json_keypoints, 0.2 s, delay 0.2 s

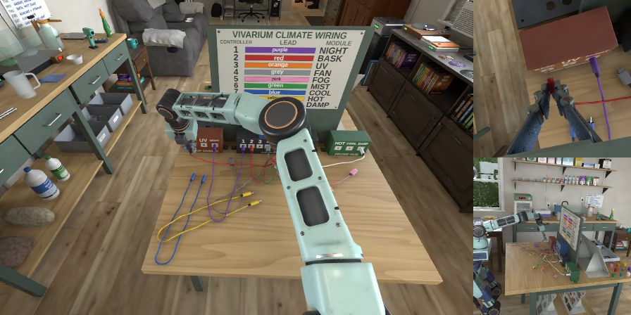R 666 349 67, 37 1 -93, 1 -100 -1, 12. Base. Camera 2 138 669, 72 3 -70, 4 -100 0
{"arm": {"points": [620.9, 347.8, 177.9, 665.4, 364.7, 66.6, 665.8, 333.2, 66.4]}, "base": [0.0, 0.0, 0.000]}

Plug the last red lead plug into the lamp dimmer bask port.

{"arm": {"points": [629.2, 349.7, 173.6, 673.8, 360.8, 62.3, 674.0, 340.8, 62.2]}}
